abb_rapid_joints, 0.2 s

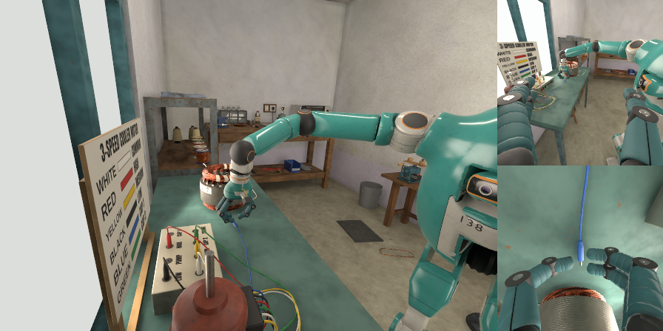R joints 73 87 -64 78 88 -78 25, 506 -544 24, -1 -14 -99, 97 -25 3, 17, tips 0 -17 129, 12 16 131, -12 16 130. L joints 56 40 7 99 -56 86 -137, 460 123 306, -15 -99 -7, -99 16 -3, 126, tips 0 75 145, 12 -74 147, -12 -74 147. Torso joints 423. Camera 885 -20 405, -61 -74 -29, -78 63 3
T_ROB_R: MoveAbsJ [73.2,86.6,-63.6,77.8,87.7,-77.7,25.2], vmax, fine, tool0;
T_ROB_R: g_MoveTo 16.8;
T_ROB_R: Set_thumb [0.0,-17.4,129.2];
T_ROB_R: Set_index [11.5,16.4,130.6];
T_ROB_R: Set_middle [-11.5,16.5,130.4];
T_ROB_L: MoveAbsJ [56.0,40.1,7.3,99.3,-56.0,86.3,-137.0], vmax, fine, tool0;
T_ROB_L: g_MoveTo 126.1;
T_ROB_L: Set_thumb [0.0,75.2,145.4];
T_ROB_L: Set_index [11.5,-74.1,146.5];
T_ROB_L: Set_middle [-11.5,-74.1,146.5];
Set_torso [423.0];

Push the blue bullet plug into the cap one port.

T_ROB_R: MoveAbsJ [72.9,84.8,-63.7,74.5,88.9,-78.5,24.4], vmax, fine, tool0;
T_ROB_R: g_MoveTo 16.5;
T_ROB_R: Set_thumb [0.0,-18.2,129.6];
T_ROB_R: Set_index [11.5,16.5,130.5];
T_ROB_R: Set_middle [-11.5,16.6,130.3];
